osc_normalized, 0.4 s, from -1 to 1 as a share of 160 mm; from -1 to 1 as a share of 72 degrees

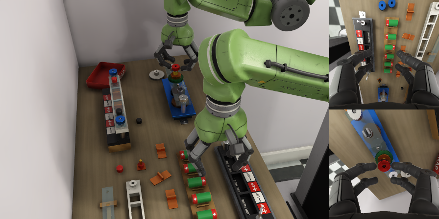R 416 -259 107, 0 0 -100, 88 -48 0, 29, tips 18 -22 130, 18 23 131, -18 22 130, -18 -22 130. L 421 166 150, -1 0 -100, 100 1 -1, 56, tips 18 36 147, 18 -36 147, -18 -36 147, -18 36 147. Base. Camera 587 585 683, -11 -74 -66, -98 17 -3

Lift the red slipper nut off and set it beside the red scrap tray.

[0.006, -0.002, 0.002, 0.000, 0.001, 0.024, 0.70, 0.000, 0.022, 0.002, 0.000, -0.044, 0.002, 0.000, -0.031, 0.001, 0.000, 0.042, 0.001, 0.000, 0.000, 0.000, 0.000, 0.000, 0.000, 0.11, 0.000, 0.000, 0.000, 0.000, 0.000, 0.000, 0.000, 0.000, 0.000, 0.000, 0.000, 0.000, 0.000, 0.000, 0.000]
